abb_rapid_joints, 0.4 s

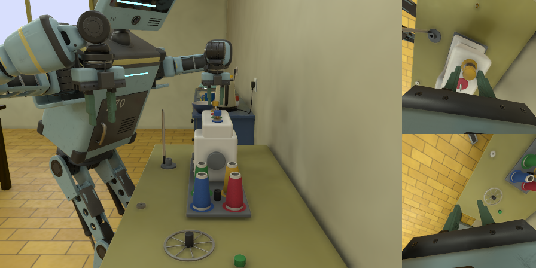R joints 127 77 -76 115 -77 111 -120, 398 -405 343, 0 0 -100, 33 95 0, 38. L joints 123 58 -82 128 -78 99 -160, 386 240 284, 0 0 -100, 78 62 0, 37. Torso joints 416. Base. Camera 968 -958 517, -46 85 -27, 88 48 0
T_ROB_R: MoveAbsJ [126.6,76.5,-76.2,114.7,-77.0,110.9,-120.1], vmax, fine, tool0;
T_ROB_R: g_MoveTo 38.4;
T_ROB_L: MoveAbsJ [123.0,57.6,-81.7,128.0,-78.1,98.9,-160.1], vmax, fine, tool0;
T_ROB_L: g_MoveTo 37.5;
Set_torso [415.7];
Set_base [0.0,0.0,0.0];

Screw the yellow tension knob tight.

T_ROB_L: MoveAbsJ [126.0,57.7,-85.0,127.9,-77.3,97.6,-111.2], vmax, fine, tool0;
Set_base [0.0,0.1,0.0];
